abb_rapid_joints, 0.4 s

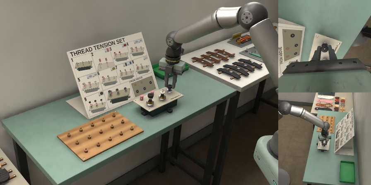R joints 60 39 11 87 -8 55 -105, 394 -461 939, 0 0 -100, -85 53 0, 24. Torso joints 516. Base. Camera 745 866 1685, -13 -85 -50, -99 13 4
MoveAbsJ [59.7,38.9,10.6,87.0,-8.1,54.8,-104.6], vmax, fine, tool0;
g_MoveTo 24.4;
Set_torso [516.3];
Set_base [0.0,0.0,0.0];

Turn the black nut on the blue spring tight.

MoveAbsJ [52.1,38.6,-0.6,86.9,0.5,54.5,-63.4], vmax, fine, tool0;
g_MoveTo 16.8;
